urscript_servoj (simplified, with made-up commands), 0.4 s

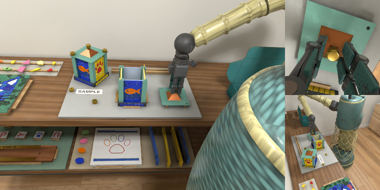R joints 141 58 26 133 97 62 8, 526 -313 930, 0 0 -100, -78 63 0, 30. Torso joints 636. Camera 102 356 1512, 53 -56 -64, -68 -73 7
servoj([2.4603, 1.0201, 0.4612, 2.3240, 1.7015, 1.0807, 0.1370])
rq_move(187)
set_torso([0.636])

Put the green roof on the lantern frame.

servoj([2.4647, 1.0238, 0.4601, 2.3287, 1.6940, 1.0778, 0.1419])
rq_move(255)
